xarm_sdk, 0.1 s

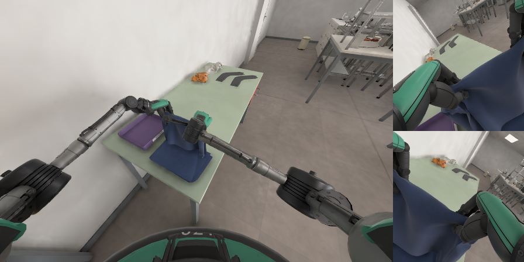R 533 -3 1020, 36 5 -93, 88 -34 32, 3, tips 14 33 124, 21 50 125, 3 52 125, -12 44 120, -27 78 110. L 612 134 1014, 14 -32 -94, -76 57 -31, 2, tips 21 -34 124, 22 -53 127, 2 -49 124, -11 -44 120, -27 -49 109. Base. Head 0 46. Camera 86 0 1458, 69 0 -73, 0 -100 0
right.set_servo_cartesian([532.6, -3.1, 1019.7, 161.2, -9.7, 72.1])
right.set_gripper_position(26)
right.move_thumb(13.5, 32.9, 123.6)
right.move_index(21.5, 49.7, 125.4)
right.move_middle(2.7, 52.1, 124.9)
right.move_ring(-12.0, 43.9, 120.1)
right.move_little(-27.1, 78.4, 109.6)
left.set_servo_cartesian([612.0, 133.6, 1013.7, -161.6, -9.4, -130.1])
left.set_gripper_position(14)
left.move_thumb(21.4, -34.4, 124.0)
left.move_index(22.1, -53.3, 126.6)
left.move_middle(2.0, -48.5, 124.2)
left.move_ring(-11.3, -43.8, 119.9)
left.move_little(-27.3, -48.7, 109.4)
base.move(0.0, 0.0, 0.0)
head.move(-0.1, 45.8)

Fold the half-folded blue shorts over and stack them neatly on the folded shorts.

right.set_servo_cartesian([546.3, -14.5, 1021.8, 159.4, -9.2, 71.6])
right.set_gripper_position(0)
right.move_thumb(20.5, 74.5, 101.6)
right.move_index(17.9, 23.9, 111.1)
right.move_middle(5.3, 41.4, 118.6)
right.move_ring(-11.6, 42.2, 119.1)
right.move_little(-27.0, 78.2, 109.6)
left.set_servo_cartesian([627.9, 128.0, 1017.2, -159.8, -9.2, -129.4])
left.set_gripper_position(0)
left.move_thumb(21.2, -76.4, 100.0)
left.move_index(17.8, -23.7, 111.4)
left.move_middle(4.9, -39.5, 119.2)
left.move_ring(-11.2, -42.8, 118.5)
left.move_little(-27.6, -48.7, 109.3)
base.move(0.0, 0.1, 0.0)
head.move(0.0, 45.8)
